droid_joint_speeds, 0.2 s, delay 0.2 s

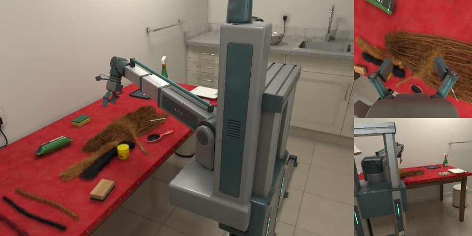R joints 21 98 129 129 22 -95 -34, 754 -180 922, 18 33 -93, 30 -92 -27, 96. Torso joints 540. Base. Camera -274 894 1539, 44 -78 -44, -88 -48 -2

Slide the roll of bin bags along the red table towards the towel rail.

[-0.21, -0.09, 0.034, 0.034, 0.09, 0.15, -1.07, 0.00, 0.000, 0.000, 0.000, 0.00]
